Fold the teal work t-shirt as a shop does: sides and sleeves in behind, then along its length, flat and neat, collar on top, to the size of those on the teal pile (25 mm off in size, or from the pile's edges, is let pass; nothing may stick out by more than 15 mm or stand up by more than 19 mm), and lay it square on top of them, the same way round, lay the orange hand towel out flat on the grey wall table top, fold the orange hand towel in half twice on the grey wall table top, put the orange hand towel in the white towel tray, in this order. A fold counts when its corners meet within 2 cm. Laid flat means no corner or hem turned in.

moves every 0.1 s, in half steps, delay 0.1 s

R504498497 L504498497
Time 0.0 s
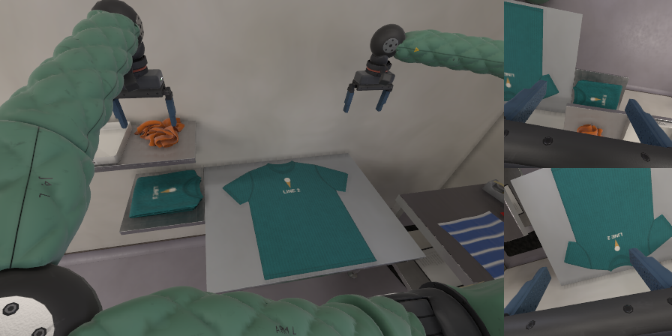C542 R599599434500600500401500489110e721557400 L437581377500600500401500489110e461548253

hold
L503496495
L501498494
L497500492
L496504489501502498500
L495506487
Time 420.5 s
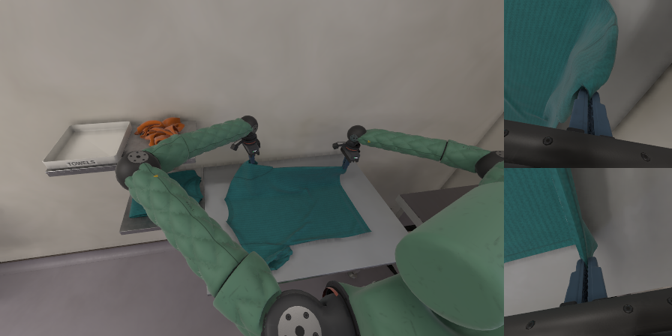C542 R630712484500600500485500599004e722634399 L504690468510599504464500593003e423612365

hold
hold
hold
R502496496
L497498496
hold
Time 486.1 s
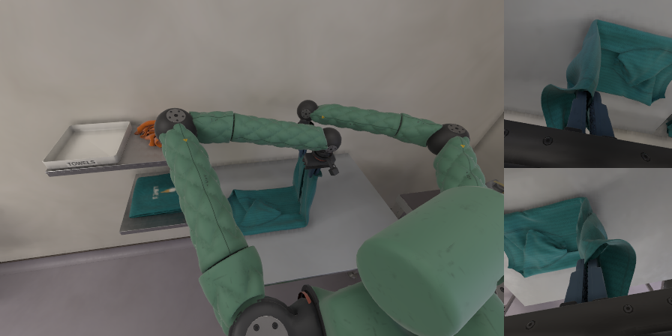C542 R561672459502599483599501515004e674615413 L566670425496598520401500485007e448591387

hold
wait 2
R491498496501500498500 L491498496501500498500
R482500496 L483498494
R471502495502500496500 L471502491500498496500
R463506494500500496500 L463506489
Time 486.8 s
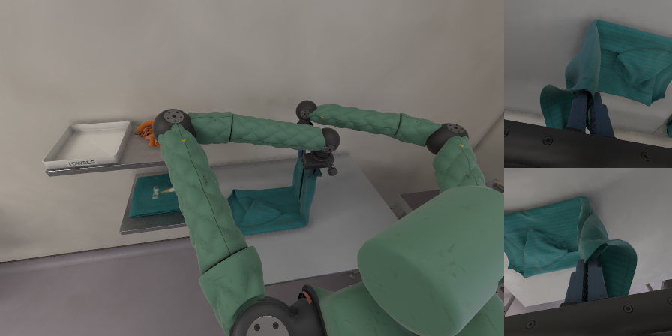C542 R559673458503599483599500515004e671615414 L564671424497598521401500485007e444592385

R455512492501500494500e443504517 L455512488500500496500
R451518492501500494500e439504517 L451518486501502494500
R449524491503500495500 L449526487503500495500
R452528493503500495500 L452530489503500495500
R460534492 L458534491500500496500e458534480
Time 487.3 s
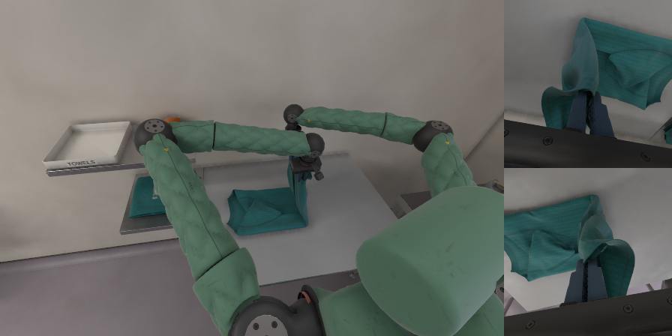C542 R547678457508598484599495515004e658615417 L552676422502598522401505485007e430598378

R464538492502500496500 L462538491500500496500e462534482
R467542491 L466544493e467540486
R468542494502500496500 L467546491501500498500e471538486
R468540494 L467542491502500496500
R467540491502500496500 L464542492
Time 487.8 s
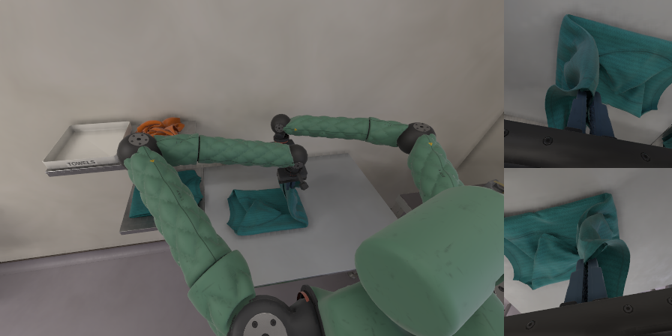C542 R537689456511598485598491515004e648620420 L542687420505597522402509485007e420606373

R465540490502500496500 L464540492500500496500
R464538492500500496500 L464540492500500496500
R464538492501500494500 L462540491501500494500
R462538491 L462540491503500495500
R462536491503500495500 L462538491503500495500e465534470
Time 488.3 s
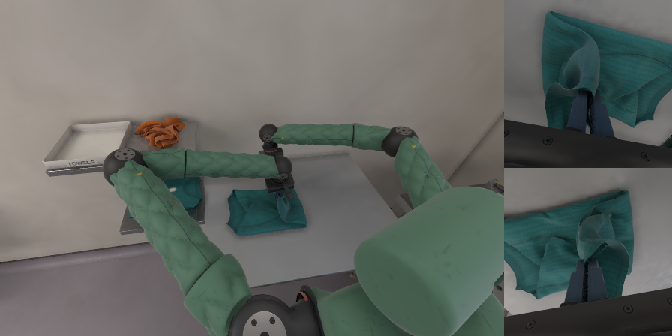C542 R527700454516598485598487515004e636626421 L531699419510597522402514485007e410615365

R464534492503500495500 L463538489500500496500e469530472
R462534491503500495500 L462536491500500496500e470530470
R462536491500500496500 L460536490501500494500e468532465
R461536493500500496500 L460536490e468534465
R461534493503500495500 L458536491502500496500e471534464
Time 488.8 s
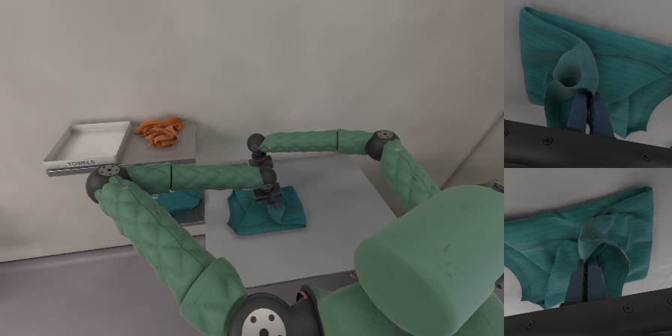C542 R517710452520597485597482515004e622630422 L521709417515596523403519485007e401622355

R461534493503500495500 L458536491503500495500e469532459
R460532490502500496500 L460534492501500494500
R459532489502500496500 L460532490500500496500
R461530493503500495500 L460532490500500496500
R461532493 L458534491502500496500
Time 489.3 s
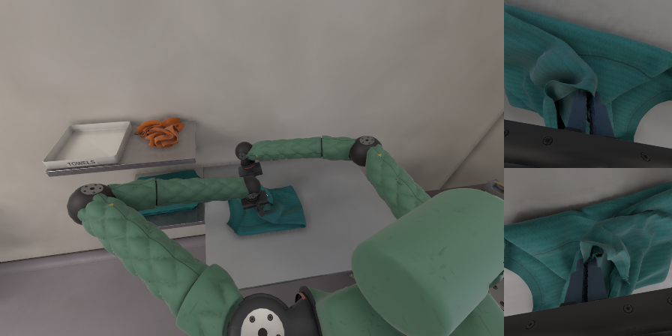C542 R505720451525596487596477515004e608636420 L509719415519595524404523485007e392629344

R458532491502500496500 L458534491502500496500e480518466
R459532489 L456534490
R460528492501500498500 L458532491501500498500
R464528492501500498500 L462530491501500498500
R470520493 L470520493501498498500
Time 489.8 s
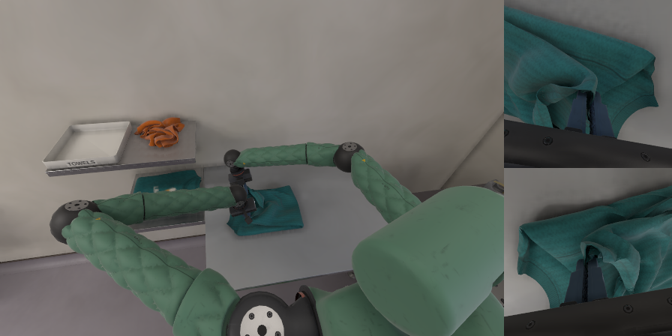C542 R494729449528595487596474514004e594642417 L497729413522594524405526486007e386633333

R478514494501498498500 L478514494
R486508496 L485510495501500498500
R495502497
hold
hold
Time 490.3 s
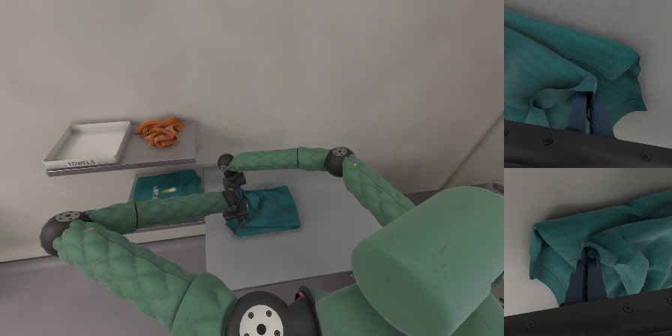C542 R489732448529595487595473515004e590644416 L492733412524594525405528485007e385635330

hold
R502498496
hold
R504498497 L504498497
L505498498
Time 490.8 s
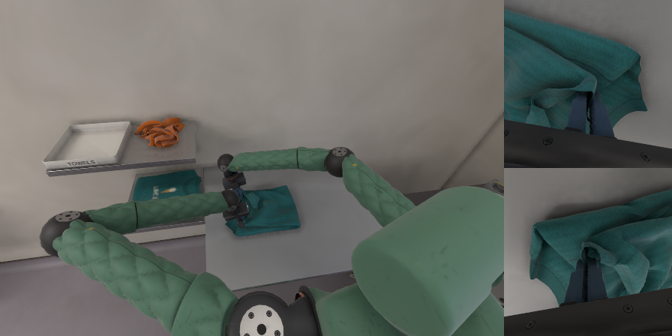C542 R489733448529595487595473515004e590644416 L493733412523594525405528485007e385635330

hold
hold
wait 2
R501498498 L500498496499500502500
R498502499 L499500493
R496504500 L497502492
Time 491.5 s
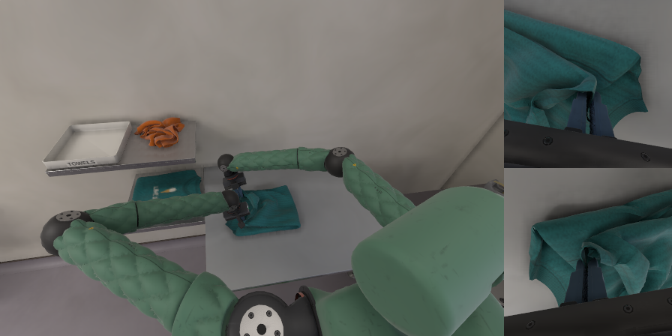C542 R489733448529595487595473515004e589645416 L493733412523594525405527485007e385635330

R491504500499500502500 L496506489499500502500
R489506499500500504500 L493508488
R488508501 L492510485498500504500
R490508502501500503500 L493508486
R490506502501500503500 L494506488501500503500
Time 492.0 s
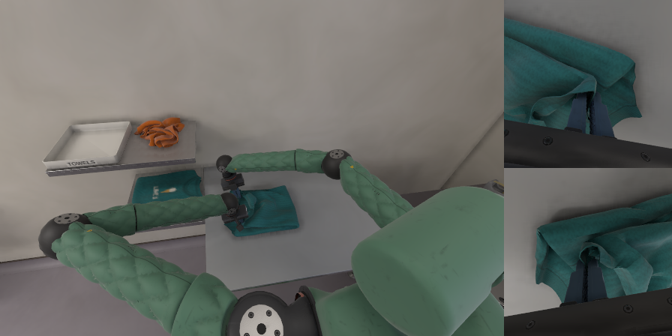C542 R486736449527595487596475515004e586647415 L490736410521595524404525485007e384636328

R495504502 L495504491501500503500
R497500501 L497502492
R500498500 L501500494
hold
hold
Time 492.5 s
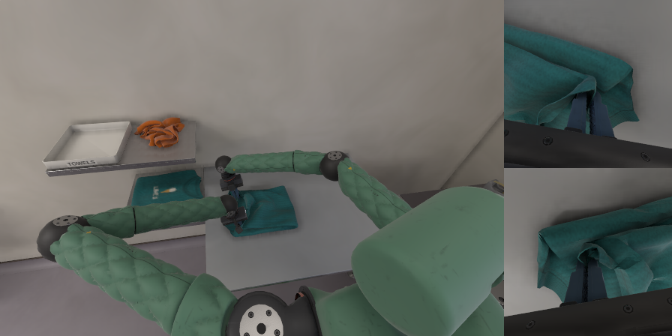C542 R485737449526596487596476515004e585648414 L489737409520595525404524485007e384636327

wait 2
R500496500499500502510 L502496496499500502505
R500496500500500504521 L502496496498500504517
R498496499500500504500 L500498496498500504500
R496496498499500506500 L496498494500500504500
R481498498499500506500 L483498490499500506500e500492500
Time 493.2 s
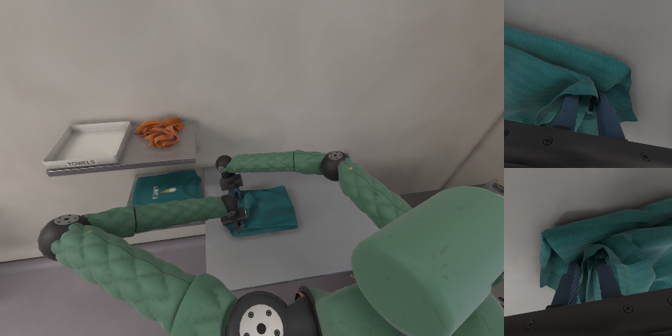C542 R484737449523596486597479515025e586648414 L489737408518595524404522485024e384636327

R468498498498500508500 L468498487498500508500
R458498496498500508500 L459496485498500508500
R459496498499500511503 L458496482499500506503
R463488498500500513500 L463488485498500508500
R471478500499500515505 L473480487498500510505
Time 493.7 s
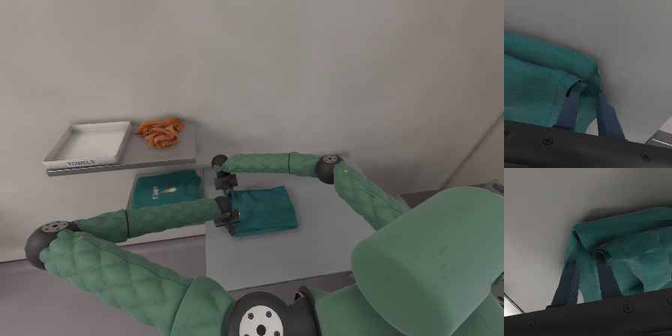C542 R474736449515598485598487515027e581651412 L478736405512597523402515485025e381635320

R487466500498500514500 L487466490498500510500
R502456501498500510500 L499458493498500508500
R510452502498500508500 L504454495499500506500
R515454501499500506500 L507456494499500506503e503484508
R524462500500500504500 L515460496499500506500e509482522
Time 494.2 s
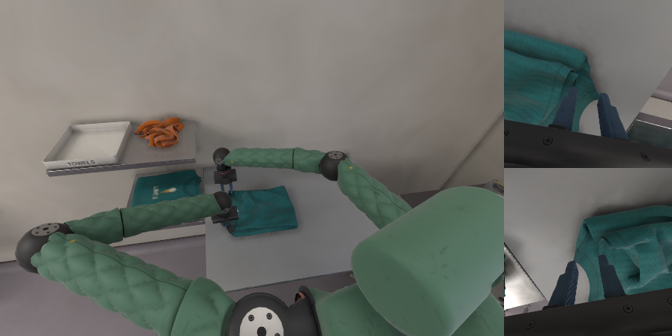C542 R473727450506598483599496515030e587646415 L477727403505598522402508485032e380631318

R534466503500500504503 L525466499499500506500e511482532
R541474506 L531474499
R542476504 L536478499500500504500
R543478503 L536478499
R545478503499500502500 L536478499498500504500
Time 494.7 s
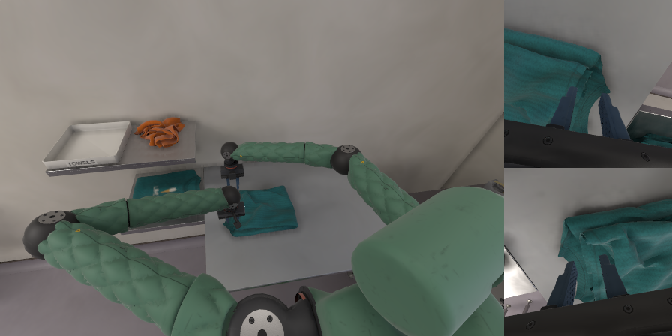C542 R483720452504599484599498515033e598642418 L484720403501598521401504485032e383627326

R543478503 L536478499
R545478503 L538480500501500503503
R545480503 L538480500501500503500
R545482503499500502503 L538480500e522486542
R545482503 L538480500499500502500
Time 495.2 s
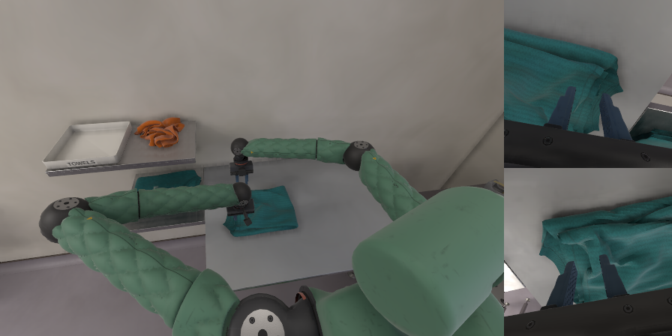C542 R494716453503599483599500515033e611639421 L493716404499598521401502485035e388624336

R545480503 L536482499498500504500
R538482505 L534484498
R532484502 L527484499
R524488500 L521488499
R518490500 L514490498
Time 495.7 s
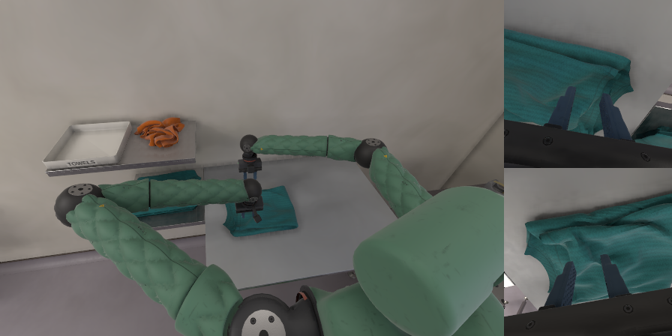C542 R503712454503599483599500515036e620637422 L501712404497598520401500485035e392622343

hold
L504496500501500503500
R503496499 L503498499
hold
hold
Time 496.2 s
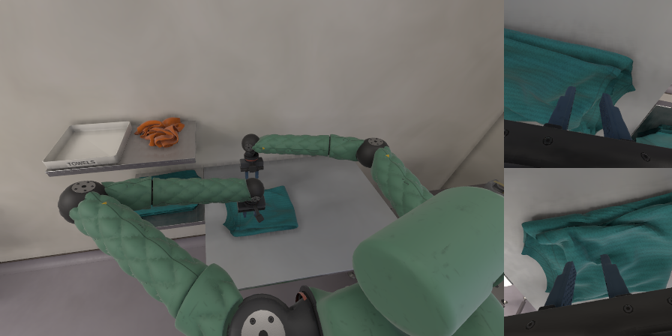C542 R504712454503598483599500516036e621637422 L502712404496598521401500485035e393622344

hold
hold
R503494499
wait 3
R505496498502500501500 L506496496500504500500
R509496500504500502500 L511494496501510503500
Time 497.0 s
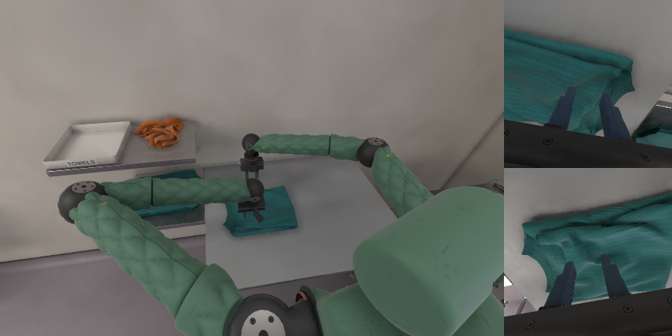C542 R504711455503599483599500516036e621637422 L502712404496598521401500485035e393622344

R513494500505502503500 L514492493499516506500
R517494501505502503500 L519490493500522509500
R521492503508500502500 L524488491500528509500e516486523
R524494505510500502500 L527488490502532510500e522484528
R525494503510502502500 L527488489501534512500
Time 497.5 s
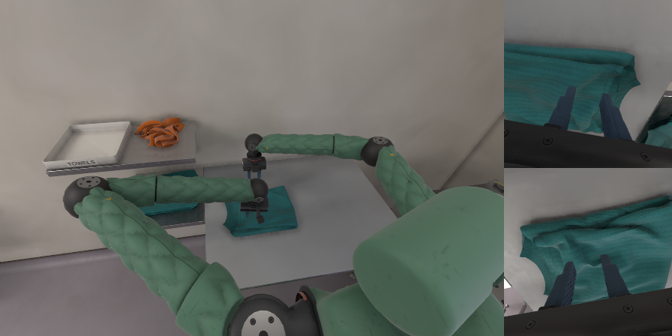C542 R507711456501599489599501515036e627635422 L506710403495597522400493504035e397618349

R525492503510502502500 L527490490501536512500
R525494503510500502500 L526492492501536512500
R524494505510500502500 L526492492501534512500
R525494503510502502500 L528492491501534512500e528484531
R524494505510502502500e516494499 L528492493501534512500
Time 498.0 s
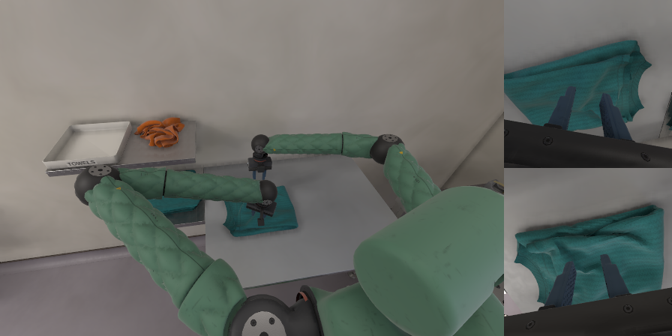C542 R513710457499600498599502514036e635632422 L512708401492596525408483535035e403614356

R524494505510502502500 L528492493501534512500
R523494502510502502500 L528492493501534512500
R523496502509500504500 L527494495501534512500
R524496505512500503500 L529494496501534512500
R524496505512502503500 L529496496500536513500e528484531
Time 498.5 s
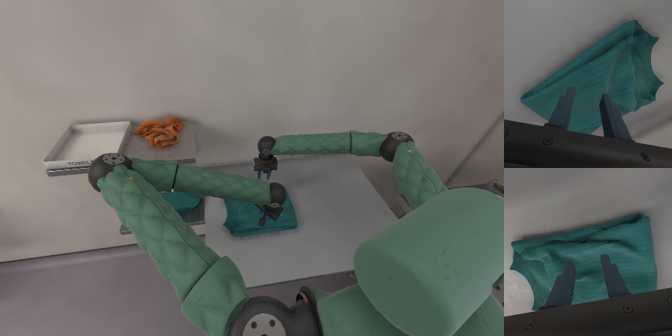C542 R519710458496600507599503513036e642629421 L519707400490595529425474561035e410610363

R525494503510502502500 L529496496500536513500e532482531
R523496502510500502500 L528496498501534512500e527486526
R522498501510500502500 L528496498501534512500e528490524
R522496504510502502500 L527494499501534512500e526488524
R523496502510502502500 L527496499501534512500e525490523
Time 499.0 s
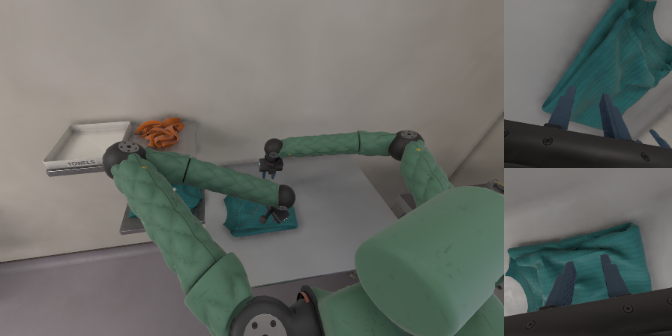C542 R525709460494598516599504512036e649627420 L526707399489594533452466581035e418605370

R523496502510502502500 L527498499501534512500e531488523
R522496504510502502500 L527498499501534512500
R522496504510500502500 L529496500500534513500
R522494504510500502500 L526496501499532515500
R523496502512500503500 L526498501500532518500
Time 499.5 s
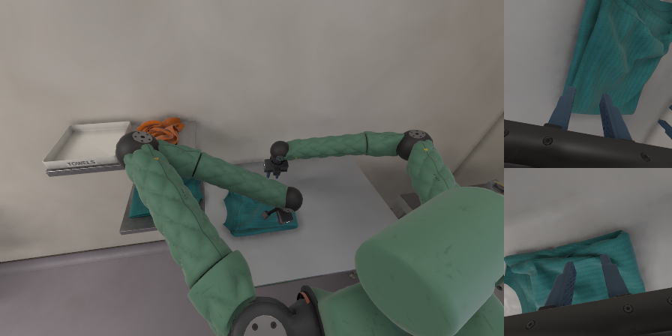C542 R530709461492596525599505512036e655626419 L532707400490592537483462591035e426600376

R522498501512500503500 L523498502500532520500
R520500500510500502500 L523500502501530521500
R522500501510500502500 L522500504501530521500e553480529
R522500501510500502500 L524502505501530521500e554480530
R520500500510500502500 L524502505501530521503e553482527
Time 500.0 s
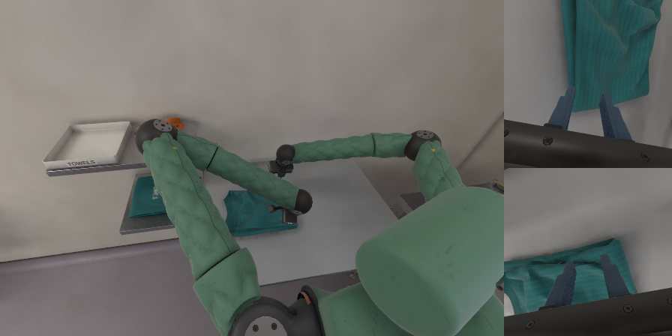C542 R536710462490593534599506512036e662626418 L538707401484590541516462591035e440594383

R520502500510500502500 L525504503500530520500e554486526
R521504499510500502500 L524504505500530520500
R521504499510500502500 L522504504501530521500
R519504498510500502500 L522506504501532521500
R519504498510500502500 L523506507501532521500
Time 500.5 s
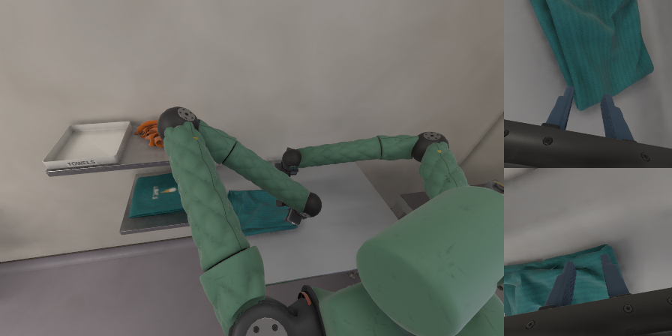C542 R541711463488590542599507513036e667627416 L544709403480586546548467582038e454589389

R518504500510500502500 L523506507501530521500
R517506497512500503500 L523508507501530521500
R517506497512500503503 L522508506500530520500
R519508498510500502500 L523508507500530520500
R517508497510500502500e512512497 L523508507501530521500e555490515
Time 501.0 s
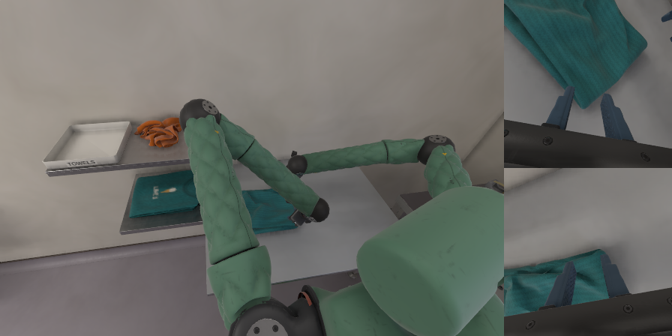C542 R546713463485585551599509513039e673629414 L550712405478582552574479564038e469586394

R517508497510500502500 L523510508501530521500e556490513
R517508497510500502500 L522510510501530521500e554492512
R517508497510500502500 L521512508500530518500e549496510
R517508497510500502500 L523512508500532520500e546500511
R515510496510500502500 L522512510501530521500e526520515
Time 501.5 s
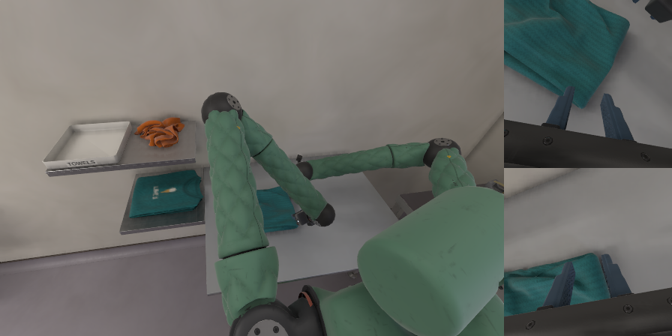C542 R551716463483580558598510514039e678632413 L556715408479578559591493541038e484582396

R513510495510500502500 L520512509502530519500e510536516
R512510497508502502500 L518514509501526516500e511530514
R511506496508502502500 L514508507500522513500e518514509
R509504495506500501500 L512506503499516511500e512514508
R506500496 L508502502501512507500e497522507
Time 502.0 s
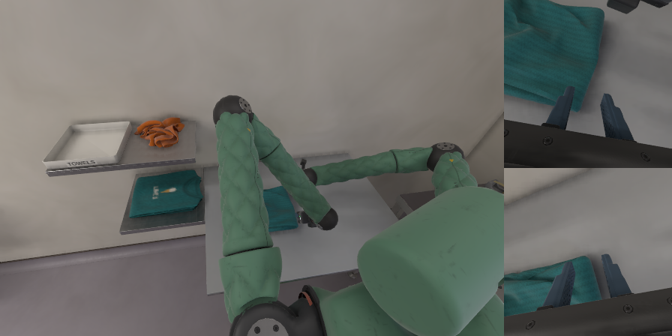C542 R554719462482575564598511514039e682635411 L561719411482575564598508519038e489587399

R501498498502500501500 L504500502e493520506
Le492512503
L498498499500500500500
hold
hold
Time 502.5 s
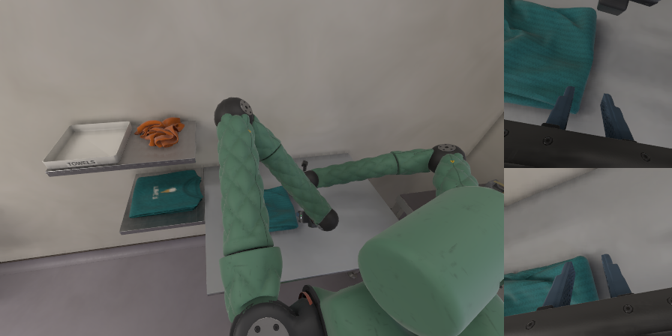C542 R555719462482574565598511515039e682636411 L562719411482574565598511515038e488588400

hold
L497498496
R495498497 L495498496
hold
hold
hold
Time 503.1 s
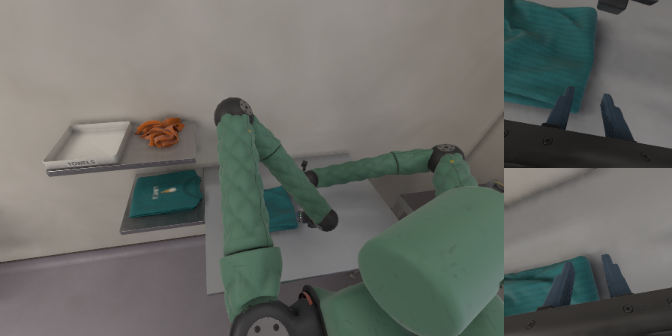C542 R554719462482574565598511514039e682636411 L562719411482574565598511515038e488588400

R499496497
R501496498 L501498498 B500501500
R505496498 L505498498 B500503500
R510498498 L509498500 B500505500
R513498500 L513496500 B500507500
R515498501 L516496499 B500509500
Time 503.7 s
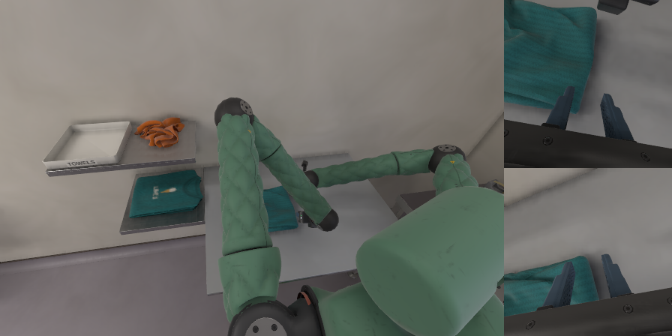C542 R555719462482574565598511515039e682636410 L562719411482574565598511515038e488589400

R520496500 L521498499 B500511500
R524496500e517498492 L524498500 B500513500
R526496501 L526498501 B500514500
R528496502 L528498502 B500515500
R529498500 L529496500 B500516500
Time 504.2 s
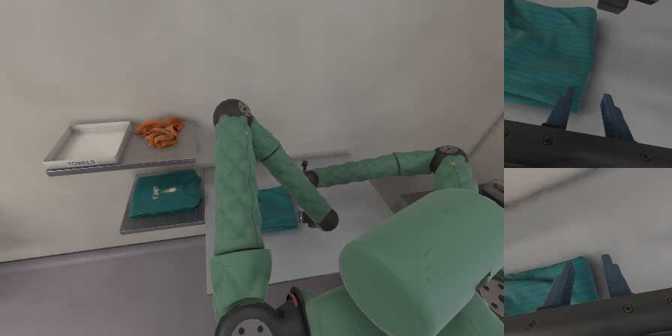C542 R555719462482574565598511514039e681635407 L562719411482574565598511515038e486590400

R531498499 L531496499 B500517500
R531498499e522498491 L530498501 B500517500
R529498500 L530498501 B500516500
R528498502 L528496502 B500515500
R530498501 L528498502 B500515500
